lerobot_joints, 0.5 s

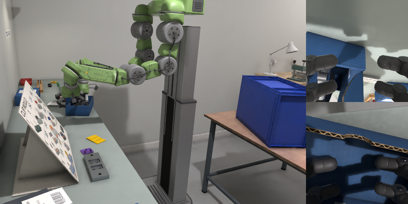R joints -15 -11 51 68 46 -131 -26, 495 -96 24, 7 -1 -100, 4 100 0, 44, tips 19 -30 130, 18 29 131, -18 30 131, -18 -30 130. L joints -2 4 58 38 75 -119 -128, 575 37 89, 2 -57 -82, 100 6 -2, 46, tips 18 31 131, 18 -31 130, -18 -33 130, -18 31 130. Torso joints 822. Base. Camera 683 1350 505, -40 -87 -29, -92 40 5
{"right_j1.pos": -14.7, "right_j2.pos": -11.1, "right_j3.pos": 51.3, "right_j4.pos": 67.7, "right_j5.pos": 46.1, "right_j6.pos": -130.7, "right_j7.pos": -25.7, "right_grip.pos": 35, "right_thumb_x.pos": 18.7, "right_thumb_y.pos": -30.3, "right_thumb_z.pos": 130.3, "right_index_x.pos": 18.4, "right_index_y.pos": 29.4, "right_index_z.pos": 130.6, "right_middle_x.pos": -18.4, "right_middle_y.pos": 29.6, "right_middle_z.pos": 130.6, "right_ring_x.pos": -18.4, "right_ring_y.pos": -30.4, "right_ring_z.pos": 130.1, "left_j1.pos": -2.2, "left_j2.pos": 4.4, "left_j3.pos": 58.3, "left_j4.pos": 38.4, "left_j5.pos": 75.2, "left_j6.pos": -119.3, "left_j7.pos": -128.0, "left_grip.pos": 37, "left_thumb_x.pos": 18.4, "left_thumb_y.pos": 31.3, "left_thumb_z.pos": 131.2, "left_index_x.pos": 18.4, "left_index_y.pos": -30.8, "left_index_z.pos": 130.4, "left_middle_x.pos": -18.4, "left_middle_y.pos": -33.2, "left_middle_z.pos": 130.5, "left_ring_x.pos": -18.4, "left_ring_y.pos": 31.1, "left_ring_z.pos": 130.5, "t1.pos": 821.8, "forward.pos": 0.0, "left.pos": 0.0, "turn_left.pos": 0.0}

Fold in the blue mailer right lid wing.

{"right_j1.pos": 0.3, "right_j2.pos": -15.3, "right_j3.pos": 55.5, "right_j4.pos": 78.0, "right_j5.pos": 63.5, "right_j6.pos": -148.4, "right_j7.pos": -28.3, "right_grip.pos": 37, "right_thumb_x.pos": 18.7, "right_thumb_y.pos": -30.5, "right_thumb_z.pos": 130.5, "right_index_x.pos": 18.4, "right_index_y.pos": 30.5, "right_index_z.pos": 130.6, "right_middle_x.pos": -18.4, "right_middle_y.pos": 31.1, "right_middle_z.pos": 130.6, "right_ring_x.pos": -18.4, "right_ring_y.pos": -30.6, "right_ring_z.pos": 130.1, "left_j1.pos": -18.2, "left_j2.pos": -12.8, "left_j3.pos": 72.2, "left_j4.pos": 48.5, "left_j5.pos": 48.6, "left_j6.pos": -119.3, "left_j7.pos": -75.9, "left_grip.pos": 37, "left_thumb_x.pos": 18.4, "left_thumb_y.pos": 31.3, "left_thumb_z.pos": 131.2, "left_index_x.pos": 18.4, "left_index_y.pos": -30.9, "left_index_z.pos": 130.3, "left_middle_x.pos": -18.4, "left_middle_y.pos": -32.0, "left_middle_z.pos": 130.4, "left_ring_x.pos": -18.4, "left_ring_y.pos": 31.4, "left_ring_z.pos": 130.5, "t1.pos": 827.4, "forward.pos": 0.0, "left.pos": 0.0, "turn_left.pos": 0.0}
